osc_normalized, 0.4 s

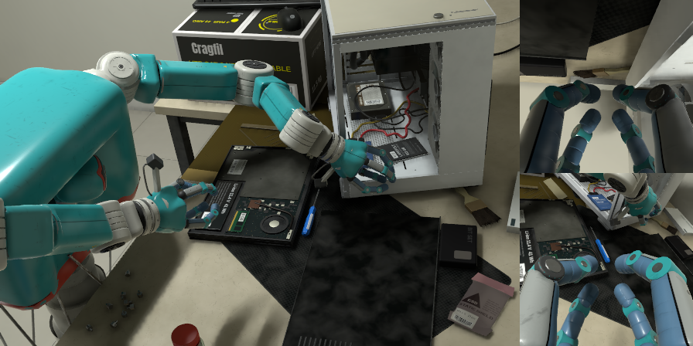R 389 27 216, 37 86 -37, 73 -51 -45, 26, tips 0 -19 123, 20 0 123, 0 20 123, -20 0 123. L 650 306 92, 72 26 -64, -66 52 -53, 20, tips 0 17 123, 16 0 123, 0 -16 123, -17 0 123. Camera 906 -751 936, -37 72 -59, 92 36 -14

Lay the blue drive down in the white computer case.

[0.000, 0.000, 0.000, 0.000, 0.000, 0.000, 0.59, 0.000, 0.000, 0.000, 0.000, 0.000, 0.000, 0.000, 0.000, 0.000, 0.000, 0.000, 0.000, -0.007, 0.030, 0.050, 0.000, 0.000, 0.000, 0.68, 0.000, 0.000, 0.000, 0.000, 0.000, 0.000, 0.000, 0.000, 0.000, 0.000, 0.000, 0.000]
